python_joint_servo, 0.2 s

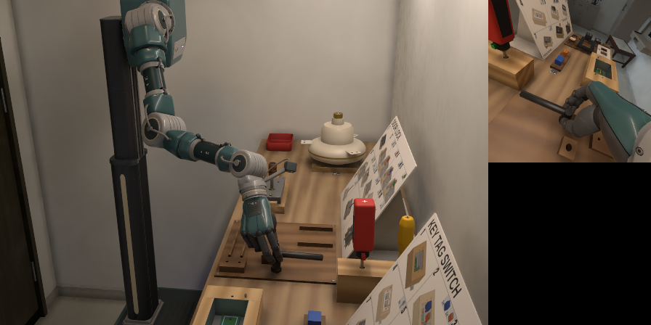R joints 15 32 23 61 -4 -56 71, 496 -641 49, 33 1 -95, 1 -100 0, 13, tips 16 32 124, 24 60 125, 6 61 125, -9 41 57, -21 40 52. Torso joints 890. Base. Camera 606 -1760 693, -15 93 -35, 99 15 -2
arm.servo_j([0.263, 0.558, 0.402, 1.062, -0.068, -0.974, 1.240])
arm.gripper.move(0.013)
arm.move_thumb(0.016, 0.032, 0.124)
arm.move_index(0.024, 0.060, 0.125)
arm.move_middle(0.006, 0.061, 0.125)
arm.move_ring(-0.009, 0.041, 0.057)
arm.move_little(-0.021, 0.040, 0.052)
torso.move(0.890)
base.move(0.000, 0.000, 0.000)

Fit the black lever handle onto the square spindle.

arm.servo_j([0.255, 0.565, 0.411, 1.114, -0.055, -1.023, 1.226])
arm.gripper.move(0.000)
arm.move_thumb(0.016, 0.046, 0.120)
arm.move_index(0.023, 0.054, 0.123)
arm.move_middle(0.006, 0.053, 0.122)
arm.move_ring(-0.010, 0.042, 0.056)
arm.move_little(-0.021, 0.041, 0.052)
